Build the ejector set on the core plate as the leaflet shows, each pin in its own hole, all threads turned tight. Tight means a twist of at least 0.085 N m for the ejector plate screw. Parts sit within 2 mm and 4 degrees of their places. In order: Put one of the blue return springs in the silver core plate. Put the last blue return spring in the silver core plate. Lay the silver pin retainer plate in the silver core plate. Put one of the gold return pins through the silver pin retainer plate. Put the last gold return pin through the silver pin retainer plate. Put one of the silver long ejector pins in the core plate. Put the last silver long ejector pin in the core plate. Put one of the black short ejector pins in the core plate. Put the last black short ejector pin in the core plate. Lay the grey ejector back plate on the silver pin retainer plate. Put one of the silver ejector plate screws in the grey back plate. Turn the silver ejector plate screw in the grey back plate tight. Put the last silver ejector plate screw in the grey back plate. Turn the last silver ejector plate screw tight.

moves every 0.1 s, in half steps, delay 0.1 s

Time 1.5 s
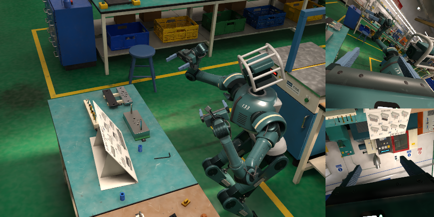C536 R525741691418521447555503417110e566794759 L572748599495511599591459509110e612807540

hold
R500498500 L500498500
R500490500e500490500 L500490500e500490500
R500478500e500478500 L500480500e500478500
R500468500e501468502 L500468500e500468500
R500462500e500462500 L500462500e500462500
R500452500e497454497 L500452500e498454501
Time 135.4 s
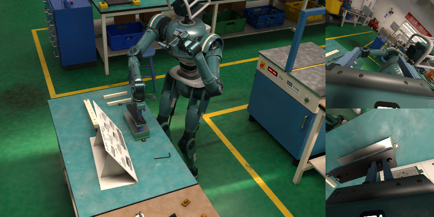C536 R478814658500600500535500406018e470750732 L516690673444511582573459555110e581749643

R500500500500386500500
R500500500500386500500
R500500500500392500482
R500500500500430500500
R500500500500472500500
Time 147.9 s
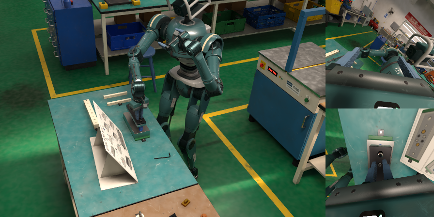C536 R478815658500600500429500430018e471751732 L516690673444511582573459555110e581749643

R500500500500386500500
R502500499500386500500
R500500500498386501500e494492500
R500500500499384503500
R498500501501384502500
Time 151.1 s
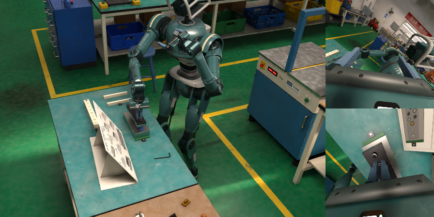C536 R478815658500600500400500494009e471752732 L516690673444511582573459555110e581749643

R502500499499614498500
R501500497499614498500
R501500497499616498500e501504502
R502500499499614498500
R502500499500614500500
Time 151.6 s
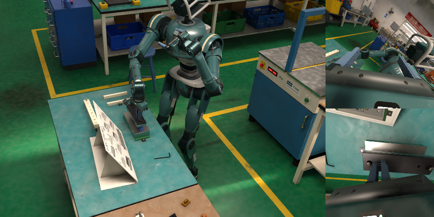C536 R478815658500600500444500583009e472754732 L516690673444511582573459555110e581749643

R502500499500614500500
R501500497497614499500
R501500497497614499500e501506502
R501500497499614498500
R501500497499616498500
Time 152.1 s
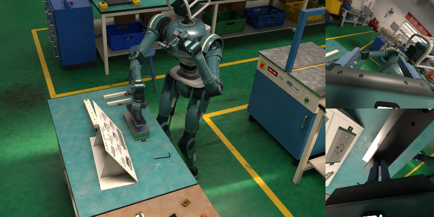C536 R478815658500600500541500591009e473756732 L516690673444511582573459555110e581749643

R501500497497608499500
R501500497498570501500
R501500497498530501510
R501500497500510500508
R500502500500496500500
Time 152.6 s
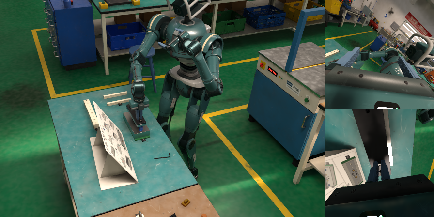C536 R478815658500600500592500540012e474757732 L516690673444511582573459555110e581749643

R498500501500456500500
R498500501498412501500e486492503
R498500501498390501500
R498500501500386500500
R500502500501386502500
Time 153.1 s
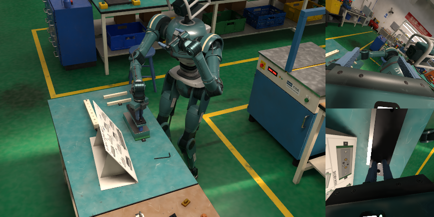C536 R478815658500600499561501580017e473756733 L516690673444511582573459555110e581749643

R500500500501386502500
R498500501500386500500
R497500499500386500500e495488498
R500502500500386500500
R500500500501386502500
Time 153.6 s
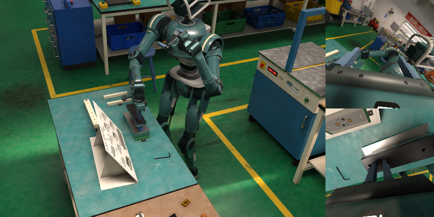C536 R478815658500600500463500593017e472754732 L516690673444511582573459555110e581749643

R500500500501386502500
R500500500500384500500
R500500500500386500500e495490498
R500500500500386500500
R500500500500386500500
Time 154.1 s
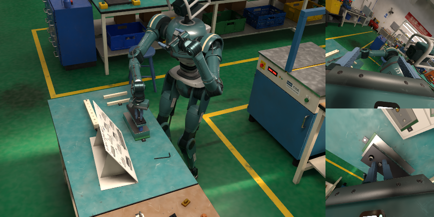C536 R478815658500600500401500515017e471752732 L516690673444511582573459555110e581749643

R500500500500386500500
R500500500499386503500
R502500499498386501500e497492497
R500500500500384500500
R498500501501386502500
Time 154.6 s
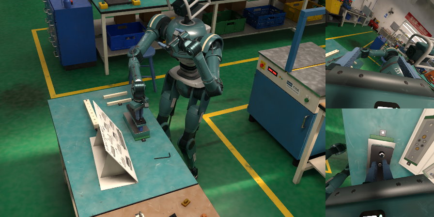C536 R478815658500600500429500430017e471751732 L516690673444511582573459555110e581749643

R500500500501386502500
R500500500500384500500
R500500500500386500500e496490500
R500500500500386500500
R500500500500386500500
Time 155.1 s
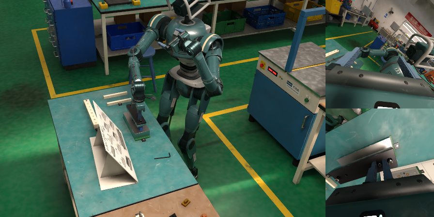C536 R478815658500600500534500406017e470749731 L516690673444511582573459555110e581749643

R500500500500386500500
R500500500498386501500
R500500500498392501483
R500500500500430500500
R500500500500472500500
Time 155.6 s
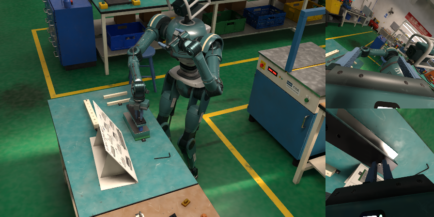C536 R478814658500600500598500480016e470749732 L516690673444511582573459555110e581749643

R502500499500494500500
hold
hold
hold
hold
R502500499500546500500e499494498
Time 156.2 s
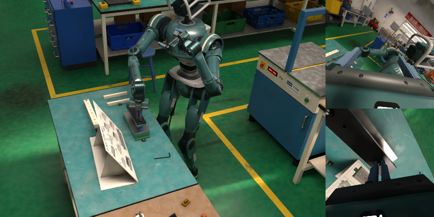C536 R478814658500600500600500492009e470749731 L516690673444511582573459555110e581749643

R502500499500592500500
R502500499500612500500
R502500499500614500500
R500500500499616498500
R500500500499616498500
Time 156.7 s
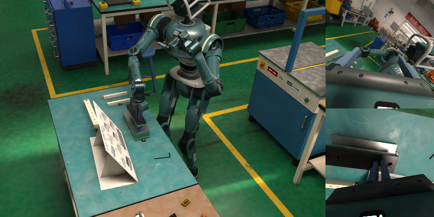C536 R478815658499600500562501421009e470749731 L516690673444511582573459555110e581749643

R500500500499616498500e501502497
R500500500500616500500
R500500500500616500500
R500500500500614500500
R502500499499614498500e500502500
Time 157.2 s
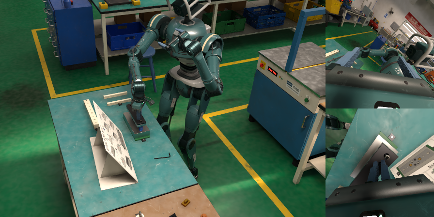C536 R478815658500600500463500407009e470750732 L516690673444511582573459555110e581749643

R502500499499616498500
R502500499499616498500
R502500499499614498500
R502500499499614498500
R502500499499614498500e501502497
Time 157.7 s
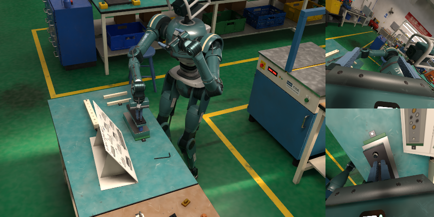C536 R478815658500600500401500485009e471752732 L516690673444511582573459555110e581749643

R502500499499616498500
R502500499499616498500
R502500499499616498500
R502500499499614498500
R502500499499614498500
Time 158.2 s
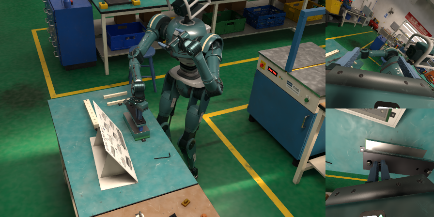C536 R478815658500600500437500578009e472753732 L516690673444511582573459555110e581749643

R501500497499616498500e502504499
R499500498499618498500
R499500498500608500500
R499500498500570500500
hold
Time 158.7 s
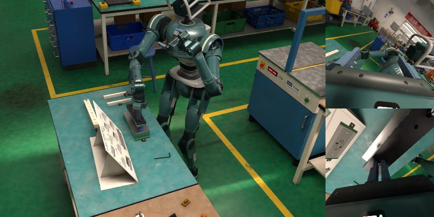C536 R478815658500600500530500595009e473755732 L516690673444511582573459555110e581749643

hold
hold
R500500500500546500500
R499500498500582500500
R500500500500564500500
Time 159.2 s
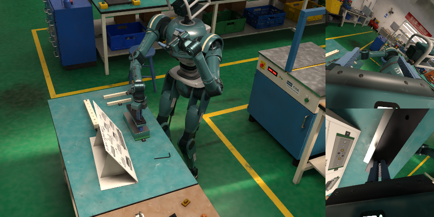C536 R478815658500600500553500585009e473756732 L516690673444511582573459555110e581749643

R500500500498526501500
hold
hold
R500500500500544500500e500496500
R500500500499582498500
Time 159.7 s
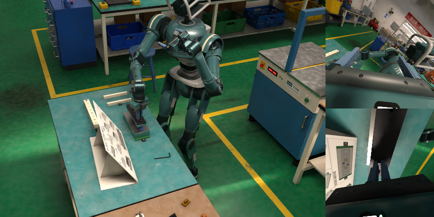C536 R478815658500600500569500573008e473757733 L516690673444511582573459555110e581749643

R498500501499566498500
hold
hold
R500500500
R500500500503500501510
R500500500503500501508
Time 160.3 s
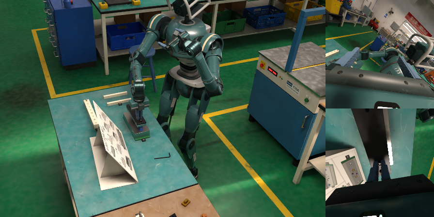C536 R478815658500600499592500540009e473757733 L516690673444511582573459555110e581749643

R500500500500500500500
hold
R500500500500494500500
R500500500500458500500
R500500500500420500500
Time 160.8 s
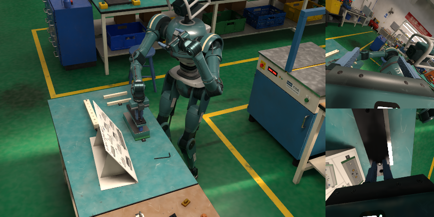C536 R478815658500600500591500542017e474757732 L516690673444511582573459555110e581749643

R500500500500400500500
R500500500500396500500
R500500500501396502500e494490500
R500502500501396502500
R500500500500396500500
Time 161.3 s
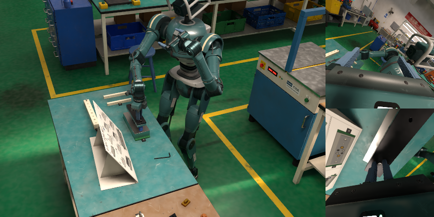C536 R478815658500600500530500595017e473755732 L516690673444511582573459555110e581749643

R500500500500396500500
R500500500500396500500e494488500
R500500500500396500500
R498502501500396500500
R500502500500396500500
